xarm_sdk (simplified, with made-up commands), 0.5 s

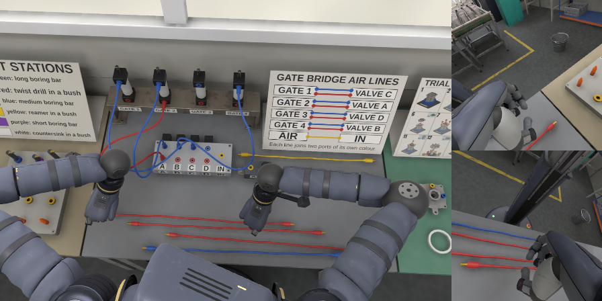R 337 -140 103, 22 -11 -97, -89 39 -25, 6, tips 18 32 106, 18 63 108, 6 43 74, -10 41 66, -22 39 60. L 325 331 183, 18 29 -94, 97 -24 11, 6, tips 17 -32 106, 18 -62 107, 7 -43 74, -10 -40 66, -21 -39 60. Base. Camera 82 -48 1191, 40 2 -92, 5 -100 0
right.set_servo_cartesian([336.8, -139.8, 102.8, -165.6, -0.6, -114.0])
right.set_gripper_position(54)
right.move_thumb(17.9, 31.9, 106.1)
right.move_index(17.7, 62.7, 107.8)
right.move_middle(6.5, 43.4, 74.0)
right.move_ring(-10.2, 40.5, 66.3)
right.move_little(-21.7, 39.1, 60.2)
left.set_servo_cartesian([325.1, 331.0, 183.1, 173.2, -18.5, 78.5])
left.set_gripper_position(52)
left.move_thumb(17.2, -31.7, 106.0)
left.move_index(18.4, -62.0, 107.2)
left.move_middle(6.6, -43.2, 74.4)
left.move_ring(-9.7, -40.2, 65.9)
left.move_little(-21.4, -38.7, 59.9)
base.move(0.0, 0.0, 0.0)

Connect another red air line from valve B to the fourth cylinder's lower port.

right.set_servo_cartesian([338.8, -169.3, 71.3, -171.8, -13.4, -102.6])
right.set_gripper_position(59)
right.move_index(17.7, 62.9, 107.8)
right.move_middle(6.5, 43.5, 74.2)
right.move_ring(-10.3, 40.1, 65.7)
right.move_little(-21.5, 39.1, 60.1)
left.set_servo_cartesian([298.1, 328.2, 83.1, 177.7, -22.1, 86.3])
left.set_gripper_position(56)
left.move_thumb(17.3, -31.5, 106.1)
left.move_index(18.4, -61.9, 107.2)
left.move_middle(6.6, -43.2, 74.6)
left.move_ring(-9.7, -40.3, 65.7)
left.move_little(-21.2, -38.7, 59.9)
